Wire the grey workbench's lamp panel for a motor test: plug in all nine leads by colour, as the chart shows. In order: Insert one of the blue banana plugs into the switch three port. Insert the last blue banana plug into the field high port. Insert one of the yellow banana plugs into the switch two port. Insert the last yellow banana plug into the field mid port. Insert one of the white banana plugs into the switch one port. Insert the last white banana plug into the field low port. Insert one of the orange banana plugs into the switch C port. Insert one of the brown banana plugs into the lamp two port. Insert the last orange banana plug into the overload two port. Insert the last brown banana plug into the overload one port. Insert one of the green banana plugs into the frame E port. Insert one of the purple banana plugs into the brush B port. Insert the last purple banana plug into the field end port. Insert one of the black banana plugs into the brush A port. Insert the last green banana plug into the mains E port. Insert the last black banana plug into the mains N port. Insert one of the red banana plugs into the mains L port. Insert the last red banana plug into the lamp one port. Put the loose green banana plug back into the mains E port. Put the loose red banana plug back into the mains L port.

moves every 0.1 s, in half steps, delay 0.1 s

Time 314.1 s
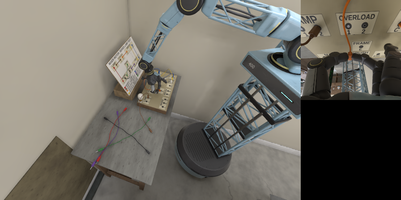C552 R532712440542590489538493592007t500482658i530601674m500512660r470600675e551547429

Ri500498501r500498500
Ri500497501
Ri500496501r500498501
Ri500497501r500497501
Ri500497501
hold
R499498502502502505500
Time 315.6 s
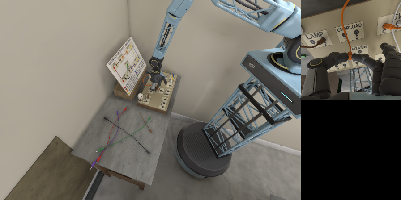C552 R528710444502600502557498582006t500482657i530595676m500512660r470594676e555528428

R489488512524520546500t500508496
R488488514527520545500m500487493e481502459
R489490512530520542500t500508496e465520435
R488490510536518540500e456536415
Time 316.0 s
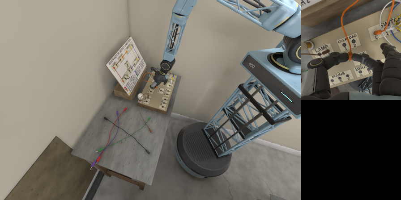C552 R525707447472594519568506573006t500482657i530595676m500512660r470594676e553528421

R489490512542516537500
R489490512546514532500
R487490512553514529500
R487492512555514523500
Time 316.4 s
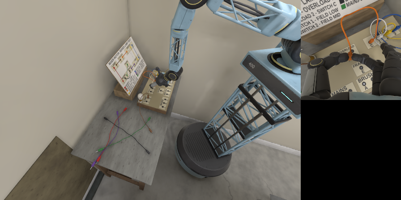C552 R522704450454576546574505567006t500482657i530595676m500512660r470594676e544539400

R490496511555514519500
R491504509549512514500
R496514504540510509500
R497524501527508505500
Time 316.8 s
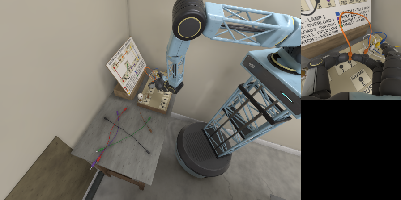C552 R520703453450550571579493560006t500482657i530594676m500512660r470594676e540558379

R500528500517506502500
R500526500t500507497m500489495e501546480
R500520500t500504498m500493497r500499501
Rm500494498
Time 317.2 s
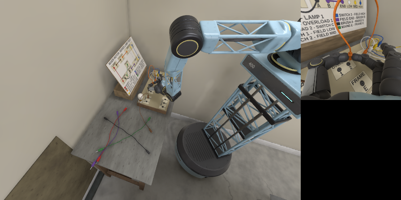C552 R520707453452541577581489557006t500482657i530594676m500512660r470594676e540567374

hold
Rt500504498r500501500
hold
R500500500
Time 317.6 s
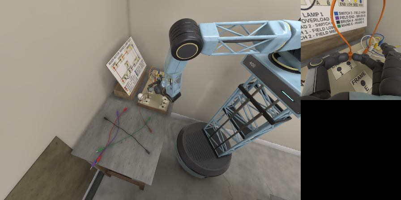C552 R520708453452541577582489557007t500482657i530594676m500512661r470594677e540567374

hold
hold
R500500500
hold
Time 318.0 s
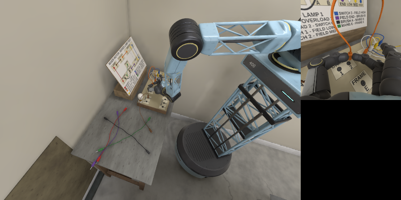C552 R520708453452541577582489557007t500482657i530594676m500512661r470595677e540567374

hold
hold
hold
hold
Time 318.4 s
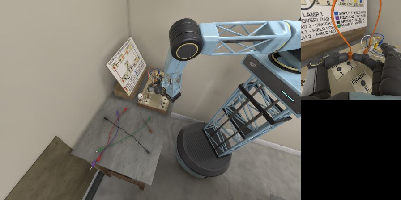C552 R520708453452542577582489557007t500482657i530594676m500512661r470595677e540567374

hold
hold
hold
hold
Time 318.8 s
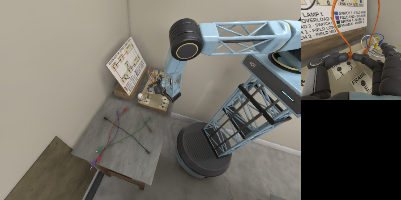C552 R520708453452542577582489557007t500482657i530594676m500512661r470595677e540567374

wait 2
R501508498
R503518499497500501500
R503522499
R502520501
R499516502
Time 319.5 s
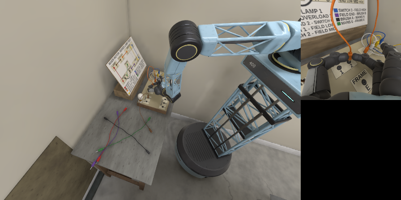C552 R520711453452542577582490557007t500482657i530594676m500512661r470595677e540571375

R499514502
R499512502
R502510501
Rt500503499m500493496
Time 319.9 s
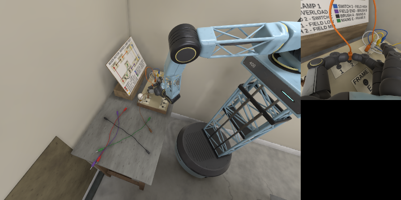C552 R520714453452542577582490557007t500482657i530594676m500512661r470595677e540573376

hold
hold
hold
hold
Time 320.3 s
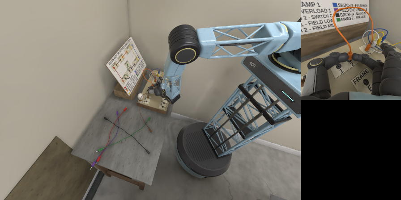C552 R520715453452542577582490557007t500482657i530594676m500512661r470595677e540573376

R501500498489500495500
R500500500479502487500
R499498502467504481500t500504498m500492496
R501500503459506475500t500505498m500491495
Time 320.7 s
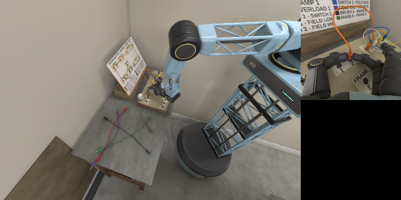C552 R520715453455551573581490557007t500482657i530594676m500512661r470595677e540564382

R501498503452506471500t500504498m500492496
R502498501450504470500t500505497m500491495e518402588
R502498501450504470500t500506497
R502498501452504471500m500490495
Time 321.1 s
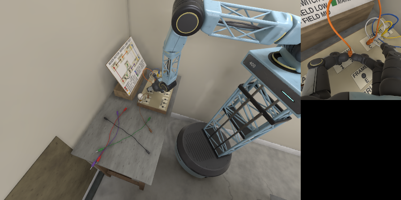C552 R521716453470579554582492557005t500482657i530594676m500511660r470595677e542546398

R501498503452504471500t500507497m500489494
R501500503454504472500t500508496m500488493
R500500500454504472500
R501502498455502473500t500509496m500487493
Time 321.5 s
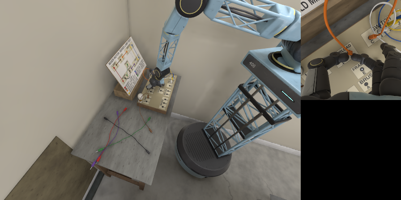C552 R522716453490595528582492556005t500482657i530594676m500510660r470595677e545539407

R500506500462502478500t500509495e507520539
R501512503472502484500
R504514502483502489500
R503516499
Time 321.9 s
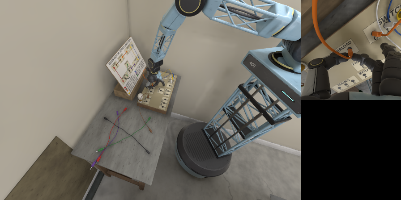C552 R522717453504600506582493557005t500483657i530594676m500511660r470595677e546542412

R500514500496500498500
R502510501
hold
hold
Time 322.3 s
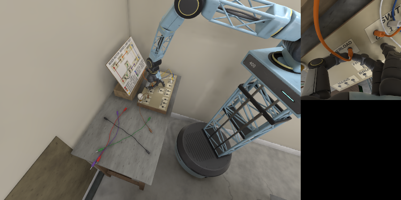C552 R522718452505600504582493557005t500483657i530594676m500511660r470595677e546543413

hold
R502502501t500507497m500489494
R502496501t500503499m500496498
R499486502t500499500m500501500
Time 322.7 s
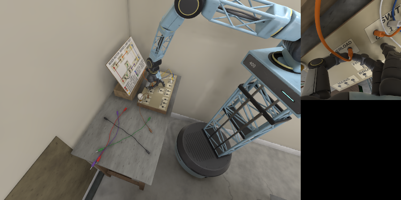C552 R522718452505600504582493557004t500483657i530594676m500511661r470595677e546543413

R497474505
R493474510
R492482512t500498500m500501500
R495494506t500497500i500506497m500504500r500505497
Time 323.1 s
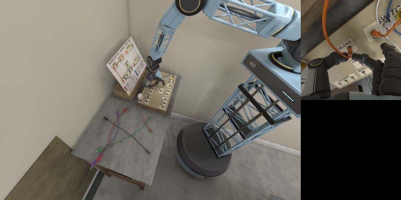C552 R521714454505600504582493557006t500482657i530594676m500512661r470595677e547540413

Rt500496500i500517491m500506499r500517491
Rt500498500i500520489r500521488
Rt500500501i500519488m500503500r500520486
R500500500t500501500i500514490r500512490
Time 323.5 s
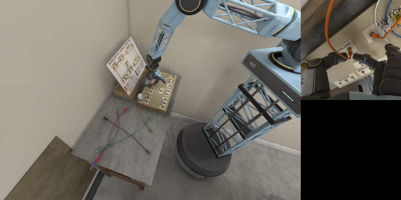C552 R521713454506600504582493557015t500479657i530611667m500517660r470613667e547540413

Ri500510492r500509492
hold
Ri500503497
Rt500502501i500502498m500498500r500507494
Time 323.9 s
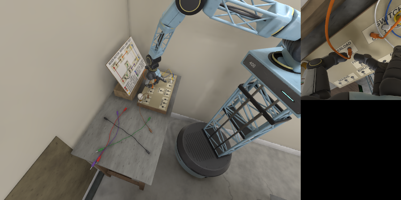C552 R521713454506600504582493557015t500480657i530623658m500518660r470619662e547540413

Rt500505501m500495500r500506495
R500498500m500495500
Rt500505500m500495500
R500500500t500504500m500495500
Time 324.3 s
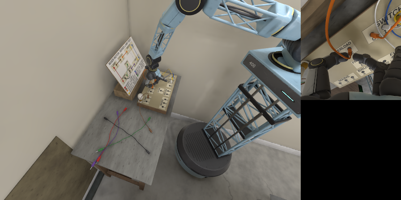C552 R521713454506600504582493557007t500484658i530624657m500513660r470624657e547539413

R500506500t500504500m500495500
R500510500t500504500m500495500
R503514499t500502498i500499501m500495497
R502518501t500507496i500494505m500486492r500496503
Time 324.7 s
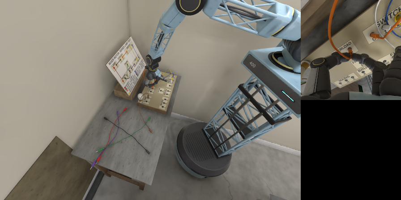C552 R521713454505600504582493557001t500487658i530624657m500511661r470625657e547540413

R502522501t500512492i500493506m500479486r500493506
R502522501t500513493i500492506m500477486r500492507
R502524501t500513493i500492506r500492506
R501520503i500492506m500477486r500492506
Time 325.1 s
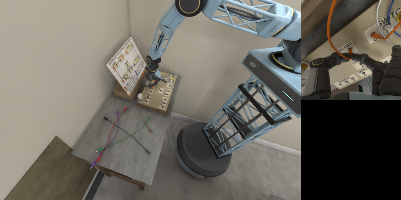C552 R521715454505600504582493557001t500486657i530617663m500511660r470618663e546542413

Ri500492505r500492506
Ri500492505r500492505
Ri500492505r500493505
Ri500492505r500497502
